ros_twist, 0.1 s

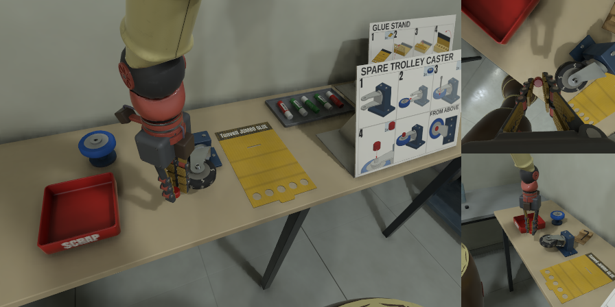R 474 202 107, 1 -1 -100, 78 -62 2, 20. Base. Camera 131 202 562, 66 -23 -72, -26 -96 6

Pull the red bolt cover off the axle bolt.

twist: {linear: {x: -0.002, y: 0.018, z: -0.198}, angular: {x: 0.00, y: 0.00, z: 0.00}}
gripper: {position: 0.010}
cmd_vel: {linear: {x: 0.000, y: 0.000}, angular: {z: 0.00}}
